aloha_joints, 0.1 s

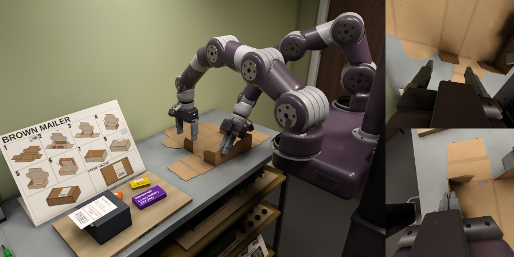R joints -20 24 76 52 72 35 -132, 410 73 59, 1 59 -81, 100 -1 1, 6. L joints -8 59 13 61 0 47 -82, 574 120 91, -1 1 -100, -100 0 1, 79. Torso joints 776. Base. Camera -253 846 682, 66 -60 -46, -69 -73 -3
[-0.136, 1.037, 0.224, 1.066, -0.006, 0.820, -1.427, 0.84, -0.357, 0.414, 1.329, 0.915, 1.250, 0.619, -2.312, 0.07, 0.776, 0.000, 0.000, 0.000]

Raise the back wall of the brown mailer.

[-0.136, 1.056, 0.220, 1.050, -0.006, 0.821, -1.435, 0.84, -0.357, 0.431, 1.326, 0.905, 1.250, 0.623, -2.315, 0.00, 0.776, 0.000, 0.000, 0.000]
